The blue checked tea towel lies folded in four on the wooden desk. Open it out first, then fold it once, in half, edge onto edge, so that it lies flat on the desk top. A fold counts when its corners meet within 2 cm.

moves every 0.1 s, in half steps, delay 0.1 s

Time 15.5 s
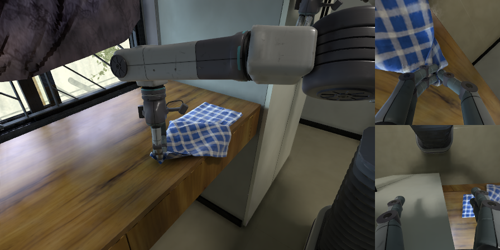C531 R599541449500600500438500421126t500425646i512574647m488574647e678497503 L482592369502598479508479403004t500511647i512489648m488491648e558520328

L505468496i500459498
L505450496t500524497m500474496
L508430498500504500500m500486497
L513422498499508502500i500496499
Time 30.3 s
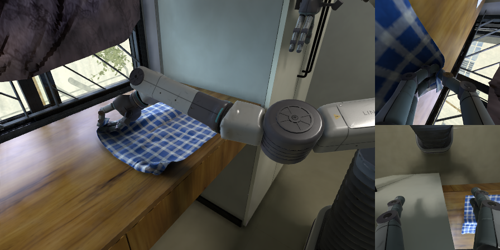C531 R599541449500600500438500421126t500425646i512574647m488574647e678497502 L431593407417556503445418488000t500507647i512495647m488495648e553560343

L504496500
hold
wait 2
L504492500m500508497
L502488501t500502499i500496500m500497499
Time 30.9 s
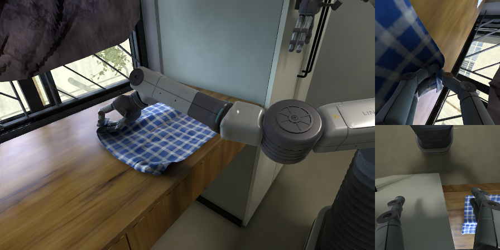C531 R599541449500600500438500421126t500425646i512574647m488574647e678497502 L431593407417556503444418488000t500507647i512495647m488495648e553560343

L500484500t500522501i500476501m500477500
L503482499t500531500i500468500m500469499
L503468499t500531500
L503450499t500522498i500478498m500477498
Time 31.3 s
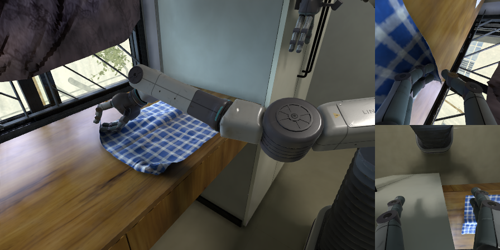C531 R599541449500600500438500421126t500425646i512574647m488574647e678497502 L430591407417556503444418488026t500522647i512479648m488480648e553559344

L507428499498502499500m500487499
L519418499496506495500i500492499
L537432499489512487500
L554458502485518482500
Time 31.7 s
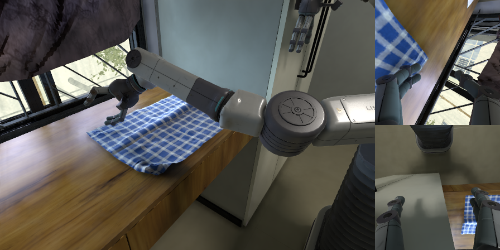C531 R599541449500600500438500421126t500425646i512574647m488574647e678497502 L431578407418557504443418490068t500544646i512459647m488459647e552554343

L564472503481524481500m500499500
L565478501480524478500
L567476502480524478500
L566476504482524479500
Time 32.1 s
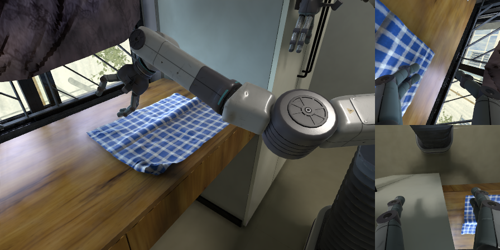C531 R599541449500600500438500421126t500425646i512574647m488574647e678497502 L443572407428569508432427510070t500544645i512457647m488458647e552552337

L566478504482522479500
L566478504480522478500
L566482504480524478500
L565490506482526479500
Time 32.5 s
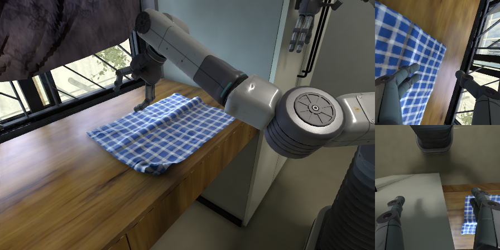C531 R599541449500600500438500421126t500425646i512574647m488574647e678497502 L457568408440580508426441532070t500544645i512457647m488457647e552549335

L564502508484526480500
L564510508485528481500
L563516509488530480500
L561518508488528480500
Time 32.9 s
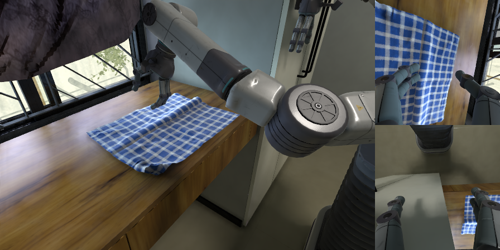C531 R599541449500600500438500421126t500425646i512574647m488574647e678497502 L471569409454589508426457552070t500544645i512457647m488457647e552548334

L561518508486528479500
L561518508485528481500
L565520510486530479500
L561520510488528480500
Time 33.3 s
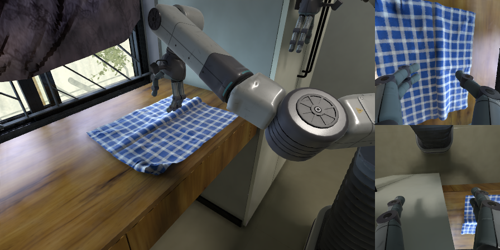C531 R599541449500600500438500421126t500425646i512574647m488574647e678497502 L484574411469595508435473571070t500544645i512457647m488457647e552550333

L558516511489526483500
L556514510489526483500
L546512507490522485500
L537510507492516489500
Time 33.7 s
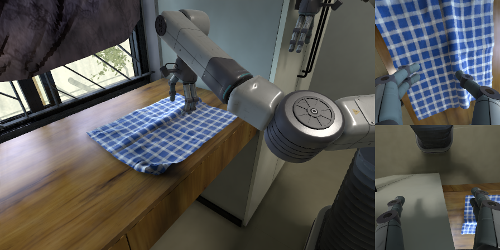C531 R599541449500600500438500421126t500425646i512574647m488574647e678497502 L496578413484599504447488584070t500544645i512457647m488457647e552551335

L523504503497508494500
hold
hold
hold
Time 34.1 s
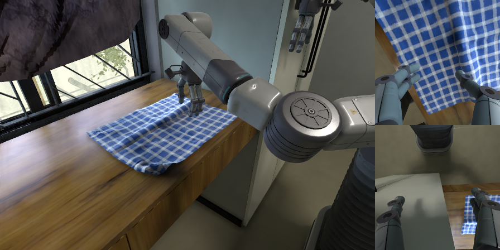C531 R599541449500600500438500421126t500425646i512574647m488574647e678497502 L501580414489599502453493588070t500544645i512457647m488457647e552552335

L496508500497510496500
L489520499497520494500
L486528497498526492500
L485530494498528492500
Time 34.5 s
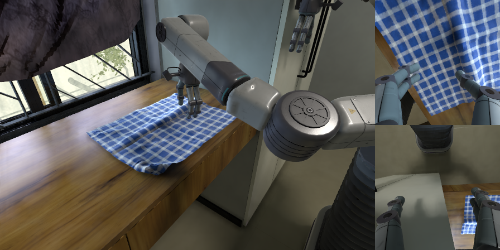C531 R599540449500600500438500421126t500425646i512574647m488574647e678497502 L499582413492600501460496591070t500544645i512457647m488457647e552552337

L484530496498530492500
L486530497498528492500
L489534496498522495500
L491538495499516497500
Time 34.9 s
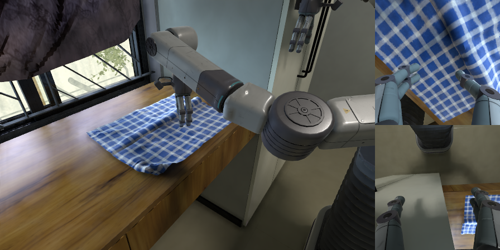C531 R599541449500600500438500421126t500425646i512574647m488574647e678497502 L495589413499600500479499598070t500544645i512457647m488457647e552554339

L495534497500510500500
L498528499500506500500
L500518500
L503508499
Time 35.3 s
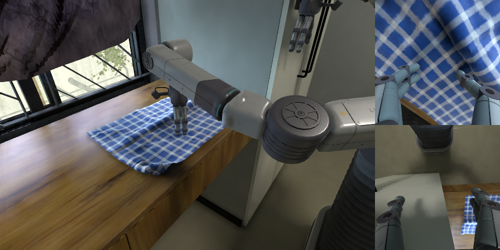C531 R599541449500600500438500421126t500425646i512574647m488574647e678497502 L494597412500600500488500599070t500544645i512457647m488457647e552556340

L514502492
L525502484
L528500479
L527500480
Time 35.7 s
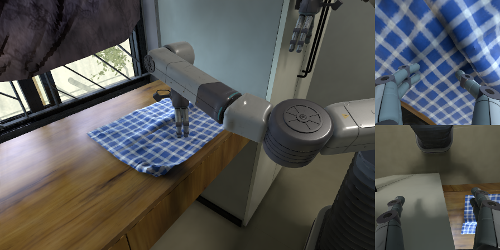C531 R599540449500600500438500421126t500425646i512574647m488574647e678497502 L495598411500600500488500599070t500544645i512457646m488458646e553557337

L518500487
Lm500498500
hold
hold
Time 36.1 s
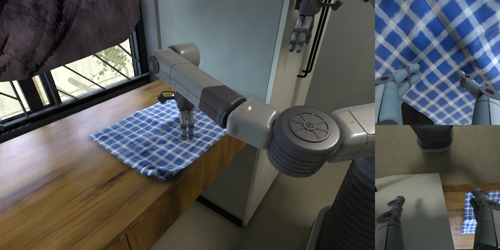C531 R599541449500600500438500421126t500425646i512574647m488574647e678497502 L499598408500600500488500599070t500544645i512457646m488458646e553558333

L518500487m500498501
L535500473i500499501
L547500464m500498501
L551500461
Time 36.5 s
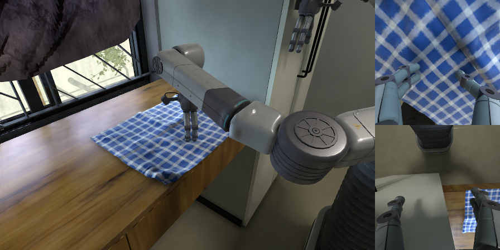C531 R599541449500600500438500421126t500425646i512574647m488574647e678497502 L503598405500600500488500599070t500544645i512457647m488458647e554558329

L546502466i500499500
L538498473
L522478480
L508456481502500501500
